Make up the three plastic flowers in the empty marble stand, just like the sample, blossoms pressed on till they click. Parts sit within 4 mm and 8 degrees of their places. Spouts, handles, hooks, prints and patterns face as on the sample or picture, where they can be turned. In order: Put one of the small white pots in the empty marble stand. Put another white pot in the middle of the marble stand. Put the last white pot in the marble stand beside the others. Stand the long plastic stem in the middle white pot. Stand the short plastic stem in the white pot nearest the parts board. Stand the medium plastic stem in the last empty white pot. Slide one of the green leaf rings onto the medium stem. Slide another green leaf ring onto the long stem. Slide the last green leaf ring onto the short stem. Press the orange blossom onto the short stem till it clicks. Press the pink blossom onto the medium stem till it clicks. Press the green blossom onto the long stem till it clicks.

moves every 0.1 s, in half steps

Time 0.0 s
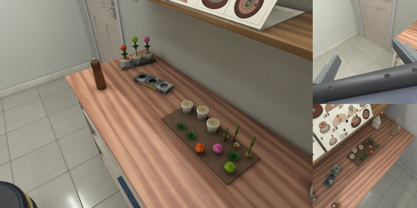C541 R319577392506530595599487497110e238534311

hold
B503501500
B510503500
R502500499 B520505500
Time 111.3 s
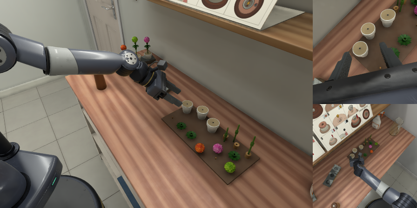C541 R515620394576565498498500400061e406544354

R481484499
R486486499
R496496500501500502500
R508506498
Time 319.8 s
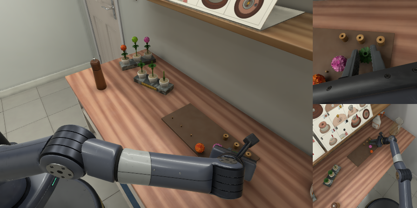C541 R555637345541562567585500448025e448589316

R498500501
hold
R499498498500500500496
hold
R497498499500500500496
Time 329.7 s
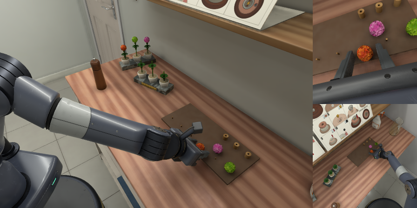C541 R529637351562567541555500417046e422551326

R499496498499500498496
hold
R498498501500500500496
hold
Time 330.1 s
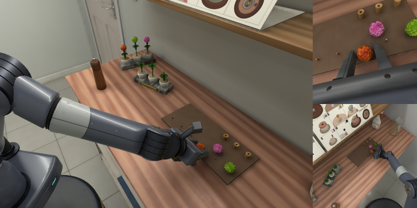C541 R529637351562567540555499417039e422550327

R497498499502500499496
hold
R499498498500500500496
hold
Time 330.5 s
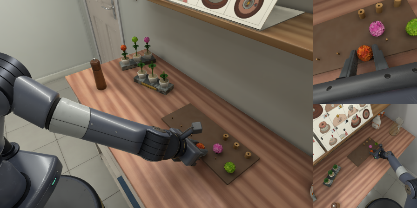C541 R529637350562567541555500417031e422550326

R497498499500500500496
R497498499
R499494498500500500496
R500482500
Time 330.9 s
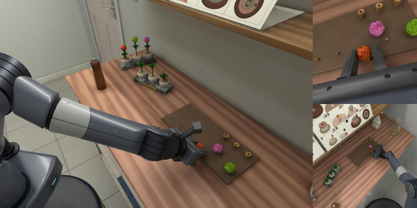C541 R529637350562567541555500417029e421550326

R497466504
R490458524500496500500
R482456549500492500500
R475460578500488500500
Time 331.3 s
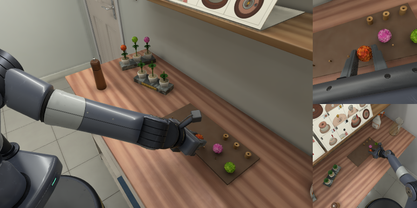C541 R528630354561567542557500418029e418547328

R471466596500486500500
R468470607500484500500
R465472606502482499500
R467472605502482499500
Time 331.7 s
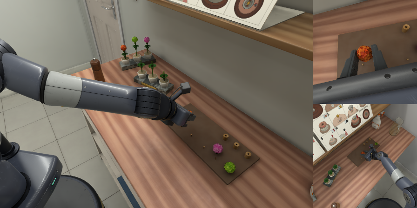C541 R522623375556567548565499424029e413545336

R468472607500482500500
R466474608500482500500
R467474605500482500500
R467472605502482499500
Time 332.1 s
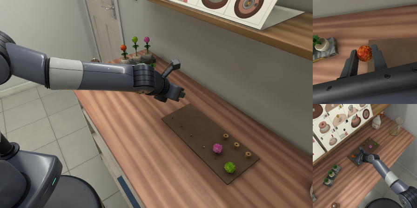C541 R515618399549567555575499434029e411544343

R465474606503482501500
R467474605500484500500
R467474605500484500500
R468478600502488499500
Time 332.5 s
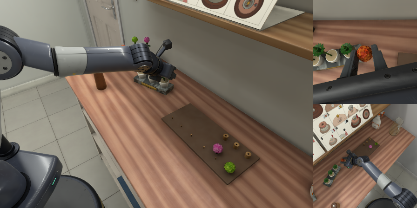C541 R508612422542567561583499444029e411546351

R472486589502492499500
R479496562
R487502535
R494502515
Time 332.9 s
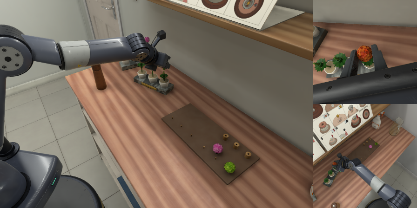C541 R503611439539567563585499448029e411549358

hold
R499498498
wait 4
R500498496
hold
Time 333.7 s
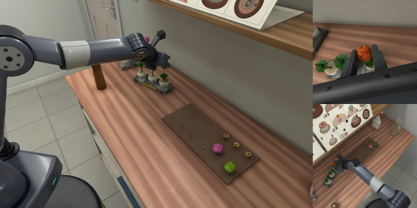C541 R502611440539567563585499448029e411549358

R499498498
hold
hold
R497506499
R497512499500498500500
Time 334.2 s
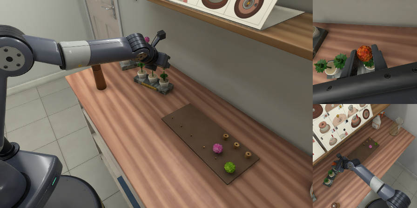C541 R503611440539567563585499448029e411549358

R499514498
R501512497
R499512498
R497512499
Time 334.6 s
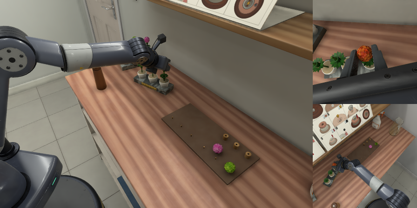C541 R503615440539567563586499448029e412550358

R497512499499500503500
R497512499
R498514497497500502500
R496518497
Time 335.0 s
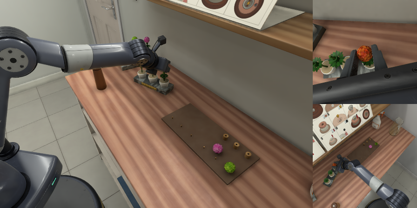C541 R502616440538567563586500448029e412550359

R497518499
hold
R499508498499500503500
R499500498501500502500
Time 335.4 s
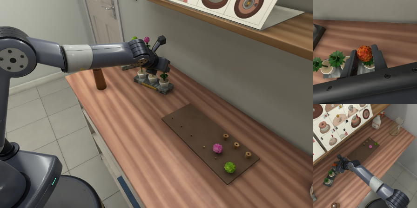C541 R502616440538567563586500448029e412550359

R499498498500500500500
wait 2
R497502499500500500504
R497508499498500501500
R497514499
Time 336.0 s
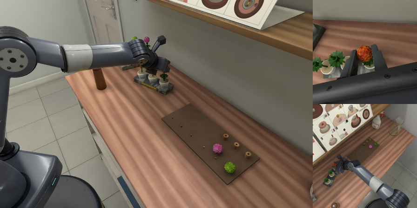C541 R502616440539567563586500448029e412550359

R497518499497500502500
R498524497496500505500
R498528497
hold
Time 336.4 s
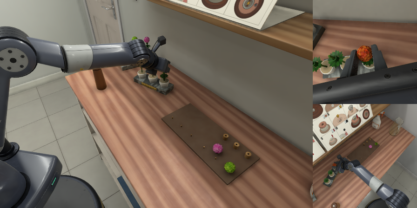C541 R502616440539567563585500448029e412550359

R497526499
hold
hold
R497512499497500502500
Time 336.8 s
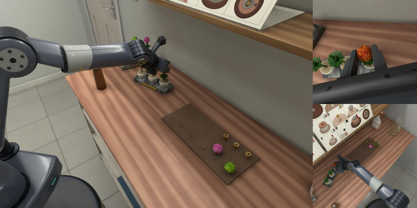C541 R502616440539567563585500448029e412550359

R497500499500500500500
R497498499
R499498498501500502517
hold
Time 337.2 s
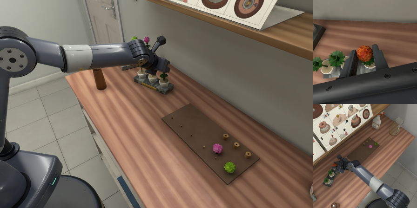C541 R502616440539567563585500448036e412550358

hold
hold
R499496498
R499490498
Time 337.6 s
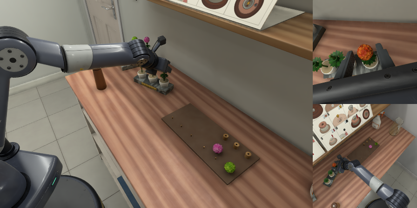C541 R502616440538567563585500448046e412550358

R499482498
R497472499
R496466493
R485466465500504500500
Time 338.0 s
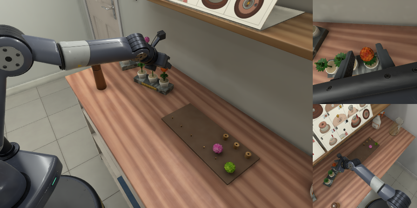C541 R502610439539567563585500448046e411549358

R478476432500508500505
R490490407501510497500
R511506396501512497500
R527514391500514500500
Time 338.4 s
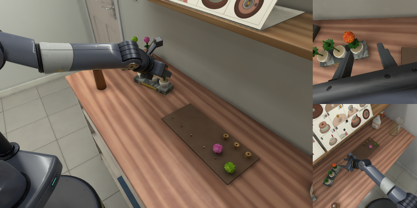C541 R501609422544566561581500442051e404542348

R535518394500514500500
R539520396500514500500
R539520396500516500500
R539518396502516499500
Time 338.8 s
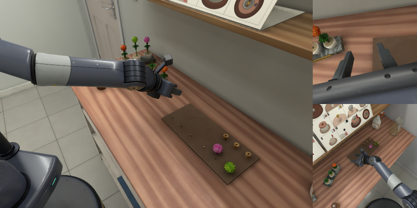C541 R511614396551566555573500432051e406541341

R539518394501516497500
R539518396499516498500
R538520395500516500500
R539520396502516499500
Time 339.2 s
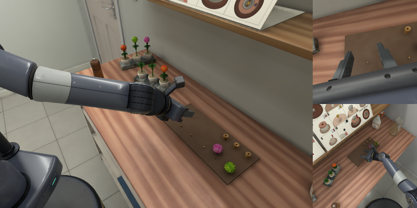C541 R519618373557565549565500424051e409542334

R539520396502516499500
R540522395500514500500
R541524402499512498500
R546528413499510498500
